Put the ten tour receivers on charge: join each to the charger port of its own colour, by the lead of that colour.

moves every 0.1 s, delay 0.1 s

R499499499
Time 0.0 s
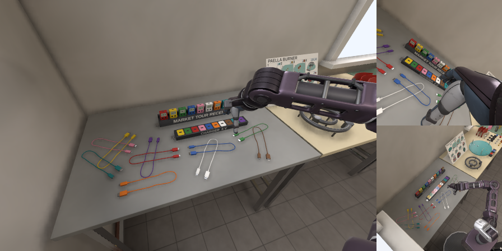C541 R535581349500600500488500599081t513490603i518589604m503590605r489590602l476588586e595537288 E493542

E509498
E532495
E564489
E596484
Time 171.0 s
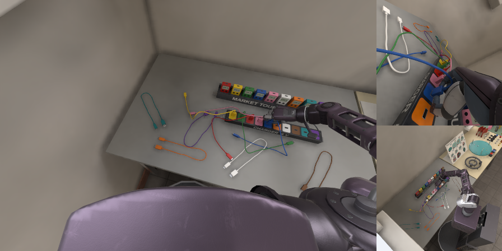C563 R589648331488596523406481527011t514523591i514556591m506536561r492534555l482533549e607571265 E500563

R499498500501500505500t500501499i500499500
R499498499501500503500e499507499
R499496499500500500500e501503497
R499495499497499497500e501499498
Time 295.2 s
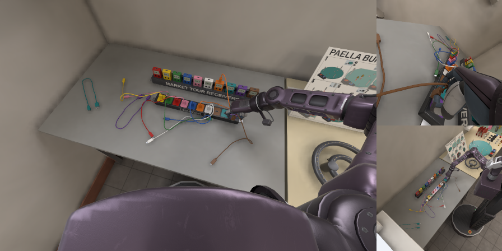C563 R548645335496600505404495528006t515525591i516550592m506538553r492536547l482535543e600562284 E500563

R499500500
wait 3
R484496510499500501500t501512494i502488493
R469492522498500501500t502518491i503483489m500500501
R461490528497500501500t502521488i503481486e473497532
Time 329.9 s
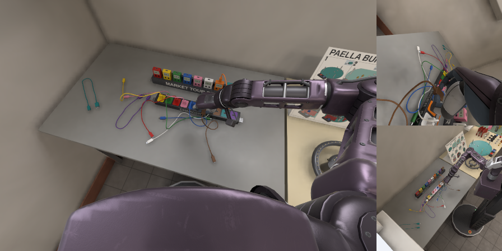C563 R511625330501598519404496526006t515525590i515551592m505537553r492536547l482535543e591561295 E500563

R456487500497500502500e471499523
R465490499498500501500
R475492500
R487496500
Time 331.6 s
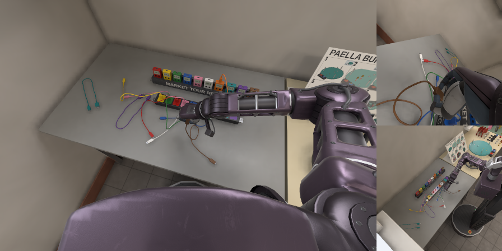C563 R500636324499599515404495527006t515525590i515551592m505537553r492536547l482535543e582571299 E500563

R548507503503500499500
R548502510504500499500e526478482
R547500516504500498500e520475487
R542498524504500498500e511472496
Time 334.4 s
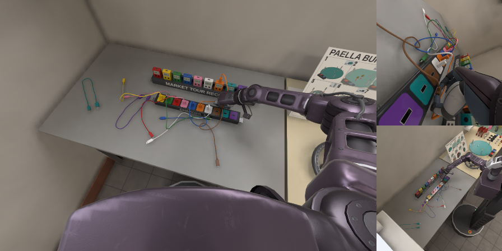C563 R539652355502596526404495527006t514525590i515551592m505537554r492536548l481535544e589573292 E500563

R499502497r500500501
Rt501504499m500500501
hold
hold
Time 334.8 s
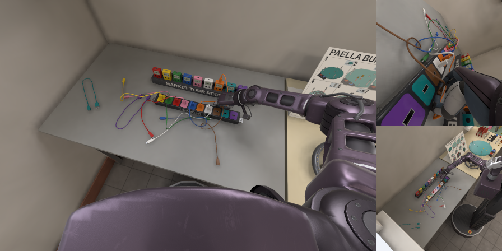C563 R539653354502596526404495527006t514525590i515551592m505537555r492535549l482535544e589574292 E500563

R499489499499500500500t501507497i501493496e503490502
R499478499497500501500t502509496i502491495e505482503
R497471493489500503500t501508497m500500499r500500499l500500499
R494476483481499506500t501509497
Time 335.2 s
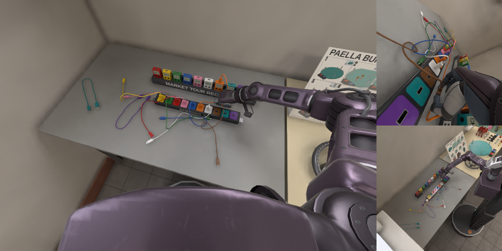C563 R539648354501597523404495527006t515525590i515550592m505537555r492535549l482535544e590570293 E500563

R492485472474500508500t501509496m500500498r500501498
R491494466471500508500t501510496i501491495
R490500463472500508500
R489504465476500507500l500500499e496507502
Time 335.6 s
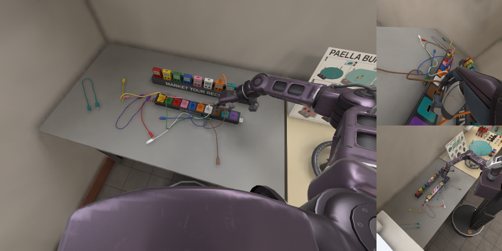C563 R536643342491599489404495529006t514525591i515550592m505537553r492536547l482535543e591568293 E500563

R492512476486500504500
R496517488
R499515498
R500507504503500499500
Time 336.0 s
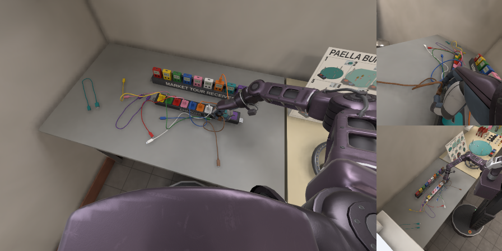C563 R533648333486595472405495530006t514525591i515550592m505537553r492536547l482535542e589571293 E500563

R501500507508500497500
R502496508514500496500
R502495508518500495500
R502496508519500495500
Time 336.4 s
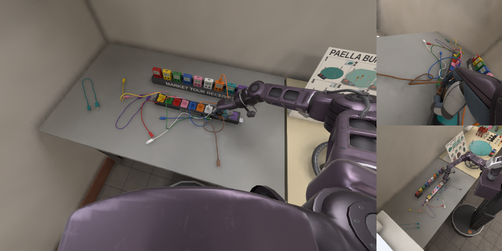C563 R534648337490598484404495529006t514525591i515550592m505537553r492536547l482535542e590571293 E500563

R501497506518500495500
R500499505515500495500
R500499502509500497500
hold
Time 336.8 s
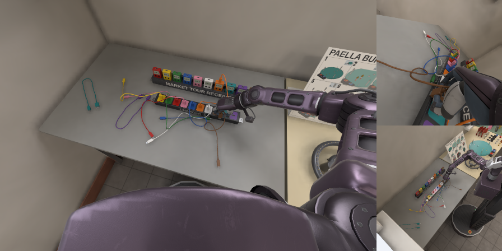C563 R535648340497600507404495528006t515525591i515550592m505537553r492536547l482535542e593567291 E500563

R499498498e501495501
R498496497
R498493497498500500500
R499491498497500501500
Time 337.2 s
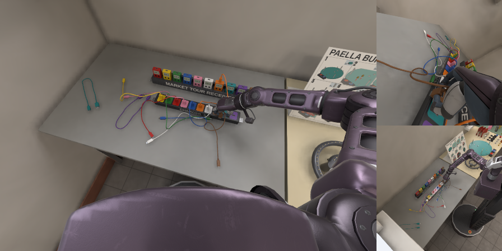C563 R535647339497600508404495528006t515525591i515550592m505537553r492536547l482535542e594566291 E500563

R499493499497500501500
hold
hold
hold
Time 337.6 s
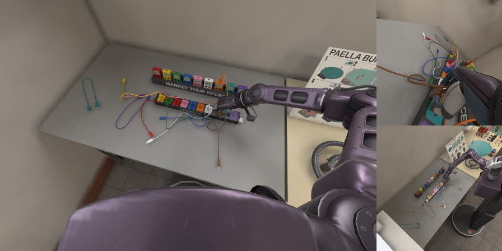C563 R535645339496600505404495528006t515525591i515550592m505537553r492536547l482535542e594565291 E500563

R499499499
R499498501t501512495i502489494
R495493512498500500500t502518491i504483490m500500501r500500501l500500501
R491489522497500501500t502521488i504481487
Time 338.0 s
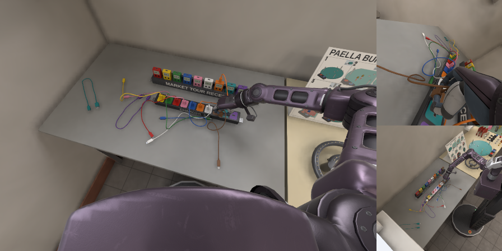C563 R535644340496600504404495528006t515525591i515550592m505537553r492536547l482535542e594565291 E500563

R490492522
R494500514m500500499r499500499
R497502506500500500500i504480486l500500499
hold
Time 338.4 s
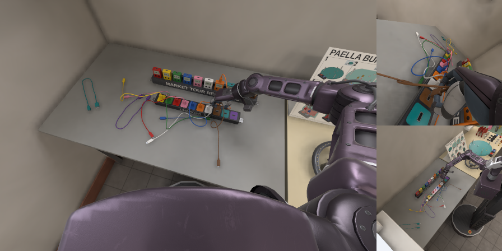C563 R532643347495600502404495528006t514526591i516550592m505537553r491536547l481535543e590566295 E500563

hold
hold
hold
hold
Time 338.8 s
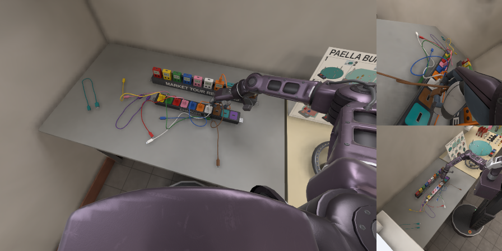C563 R532643347495600502404494528006t514526591i515550592m505537552r491536547l481535542e589566295 E500563

hold
hold
hold
hold
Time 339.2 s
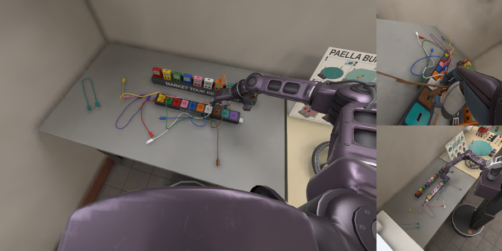C563 R532643347495600502404494528006t514526591i515550592m505537552r491536547l481535542e589566295 E500563

hold
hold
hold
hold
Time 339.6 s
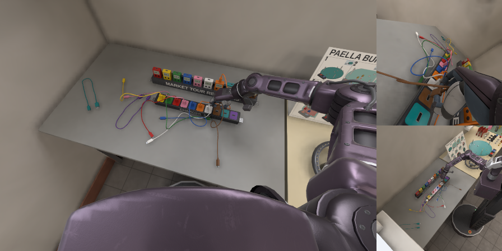C563 R532643347495600502404494528006t514526591i515550592m505537552r491536547l481535542e589566295 E500563

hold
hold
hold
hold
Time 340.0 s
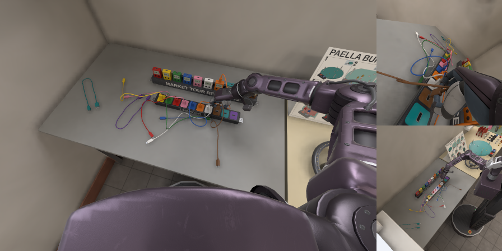C563 R532643347495600502404494528006t514526591i515550592m505537552r491536547l481535542e589566295 E500563

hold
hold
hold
R501502499508501501500
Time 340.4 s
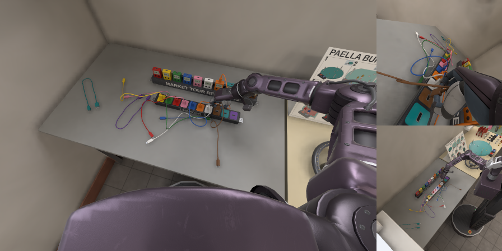C563 R532643347495600502404494528006t514526591i515550592m505537552r491536547l481535542e589566295 E500563

R502504499516502502500
R501505498514502502500
R500505499
R498504500
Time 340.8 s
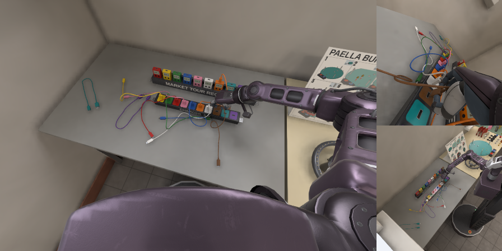C563 R533644348493598517405488529006t514526591i515550592m505537552r491536547l481535542e592568292 E500563

R498503500
R499502499
R499502499
R500501499500498500500
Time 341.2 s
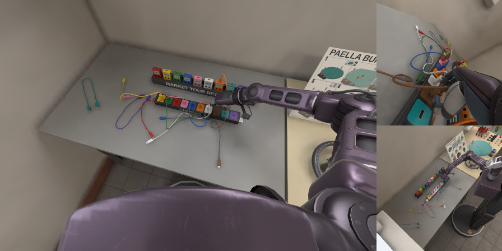C563 R533646348493598517405488529006t514526591i515550592m505537552r491536547l481535542e592569291 E500563

R500500500500497500500
R501500499500499500500
R499500497500502500500
R498501497500504500500
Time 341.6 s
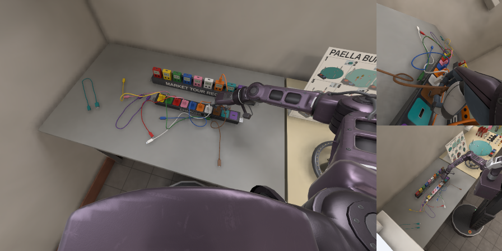C563 R533646348492598517405488527006t514526591i515550592m505537552r491536547l481535542e592570291 E500563

R497501499500504500500
R497501501500501500500
R498500501500498500500
R500501501
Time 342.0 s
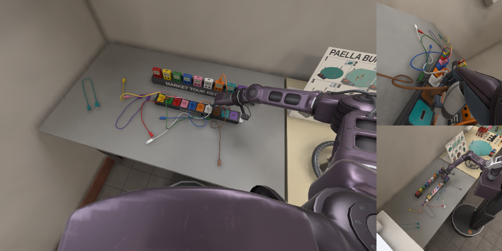C563 R532646348493598517405488530005t514526591i515550592m505537552r491536547l481535542e592570291 E500563

R501501500
hold
R499502499
R499502499500500499500
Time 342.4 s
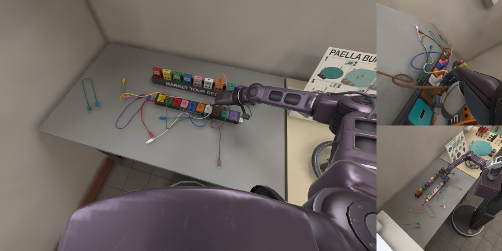C563 R533646348492598517405487529005t514526591i515550592m505537552r491536547l481535542e592571291 E500563

R499503499
hold
hold
hold
hold
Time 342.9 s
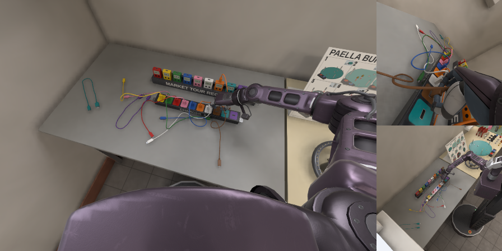C563 R533647348493598517405488529005t514526591i515550592m505537552r491536547l481535542e591571291 E500563

R499502498
Rt504526482i506476480
R499502498t504527481i506475479e500498501
R499502498e499498502
R499503497t504528481
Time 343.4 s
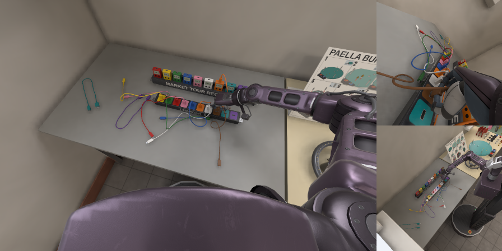C563 R533646348493598517405488529005t514526591i515551592m505537552r491536547l481535542e592570292 E500563

hold
R499504498500501500500
R500505500500503500500
R500506499500501500500
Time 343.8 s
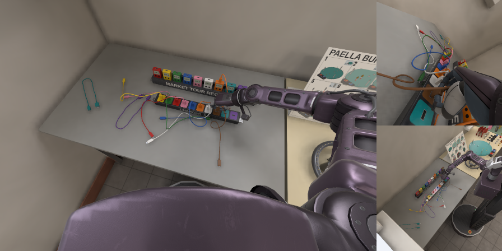C563 R532647348493598517405488529005t513526591i515551592m505537552r491536547l481535542e592570292 E500563

R499506497499498500500
R499507498499496499500
R499507499499496499500
R499507498500498500500
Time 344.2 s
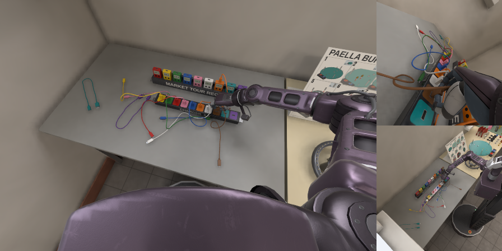C563 R533647348492598517405487529005t513527590i515552592m505537552r491536547l481535542e591570292 E500563

R498507498500501500500
R499507498499504500500
R499508499499504500500
R499508499499501499500
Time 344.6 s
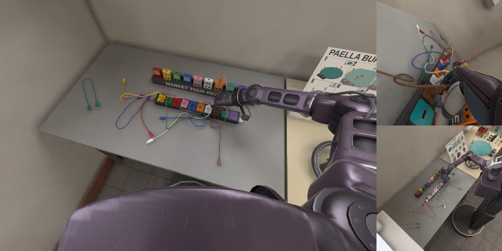C563 R532647348492598518405487529005t513527590i515552593m505537552r491536547l481535542e591571292 E500563

R499507498500498499500
hold
R499507498499498500500
hold
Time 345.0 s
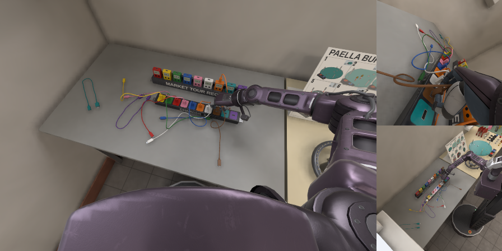C563 R533647348493598518405488530005t513527590i515552593m505538552r491536547l481535542e591570292 E500563

hold
hold
R499505497t506529478i508470473
R499503496t506530477i508469472
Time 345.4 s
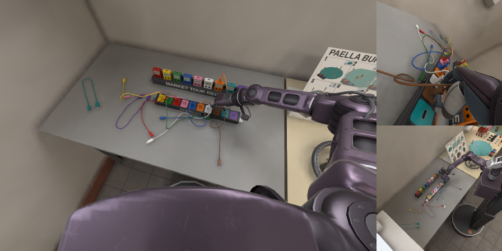C563 R533647348492598517405487529005t513528590i515552593m505538552r491536547l481535542e591571292 E500563

R499502496t507530477
hold
R498503496i509468471
R497504496
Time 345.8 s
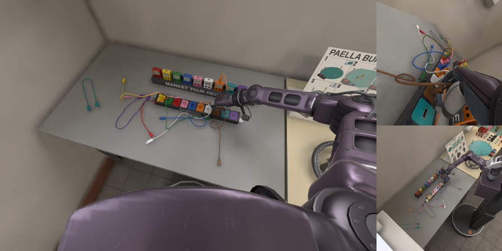C563 R533647347492598517405488529003t513530590i515554593m505537552r491536547l481535542e591570291 E500563

R497505497500502500500
R498506498500503500500
R498507497500500500500
R498507496499497499500
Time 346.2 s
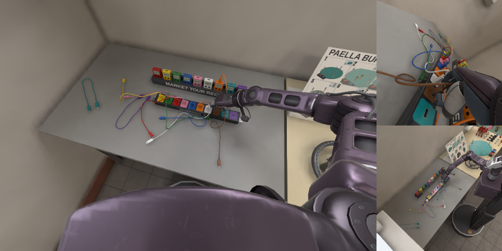C563 R533648348493598518406487531003t513531589i514555592m505537552r491536547l481535542e592570291 E500563

R498507497499495499500
R497507499499495500500t507526479
R496507498499498500500
R496507497499502500500
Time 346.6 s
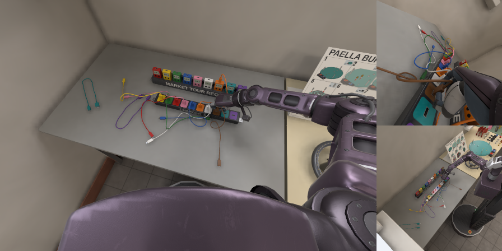C563 R533648348492598518405487527003t513531588i514556592m505537552r491536547l481535542e591572291 E500563

R496507497499504499500
R497508499499504499500
R497508499499501500500
R497507498499497500500
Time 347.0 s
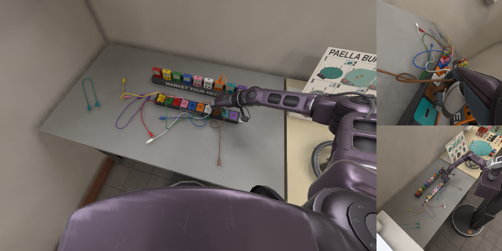C563 R533648348493598518406488532003t513531588i514556592m505537552r491536547l481535542e591571292 E500563

R497507497
hold
hold
R498505497t506524484i508466476
R499503497t506523485i508467477
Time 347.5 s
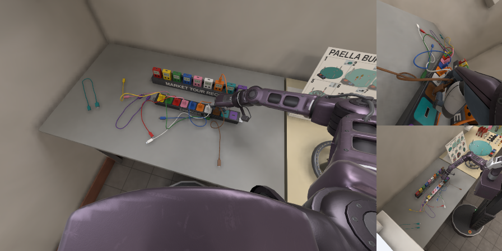C563 R533648348492598518405487530003t513531587i514557591m505537552r491536547l481535542e591572291 E500563

R500502497t505522486i507468479
R500501498t505521486
Rt505521486i507469480
R500502498
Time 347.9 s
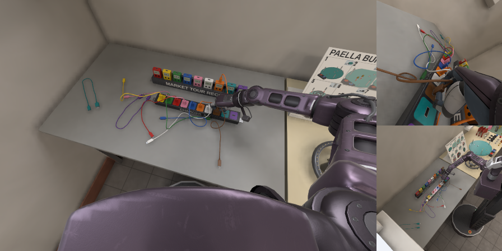C563 R533648347492598517405488529003t513531588i514556592m505537552r491536547l481535542e592572290 E500563

Rt505521486i507470481
hold
hold
Rt504520486i506472483
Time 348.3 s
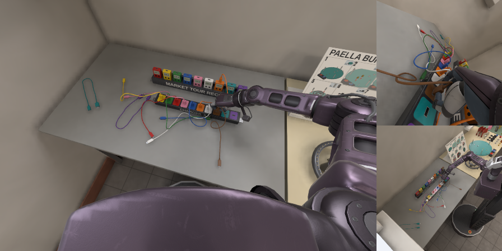C563 R534648347492598517405488529003t514531589i514556592m505537552r491536547l481535542e592572290 E500563

R500502498t502511494i503485494
R500501498t500500499i500500501
R500501498500500501500t500498500i500503500
R499501498501500502500t500497500i499504500
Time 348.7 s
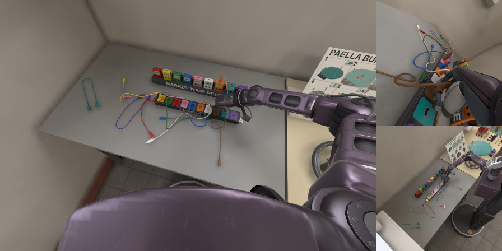C563 R534648347492598517405488529004t514530590i515555593m505537552r491536547l481535542e592572290 E500563

R498501499502500505500
R497501500502500506500
R498500500502500507500t500498500i500499500
R498500500502500506500
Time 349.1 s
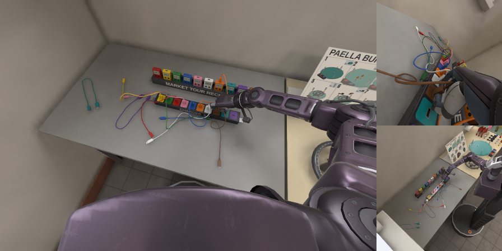C563 R533648347487597518406482529008t514527590i514559593m505537552r491536547l481535542e592575288 E500563

R499499500502500505500
R499498499502500504500t500498500i500499499m500499504r500500501l500500501
R499496499501500501500m500500505r501497503l501498502
R499494499498500498500i500499499m500500506r500499504l501499504
